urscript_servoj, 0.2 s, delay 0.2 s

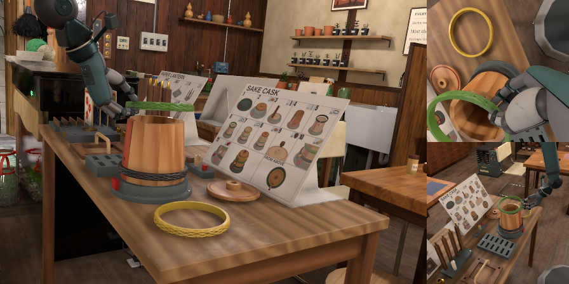R joints -28 53 144 -54 167, 410 176 230, 78 56 -29, -16 -28 -95, 10, tips 14 48 121, 21 73 126, 4 73 127. Torso joints 890. Base. Camera 360 -691 323, 26 94 -20, 96 -25 9
servoj([-0.4846, 0.9256, 2.5176, -0.9378, 2.9196])
rq_move(228)
set_thumb([0.014, 0.048, 0.121])
set_index([0.021, 0.073, 0.126])
set_middle([0.004, 0.073, 0.127])
set_torso([0.890])
set_base([0.000, 0.000, 0.0000])

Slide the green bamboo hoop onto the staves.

servoj([-0.4943, 0.9333, 2.5141, -0.9413, 2.9217])
rq_move(255)
set_thumb([0.017, 0.064, 0.113])
set_index([0.020, 0.063, 0.124])
set_middle([0.004, 0.067, 0.126])
set_base([0.000, 0.000, 0.0001])
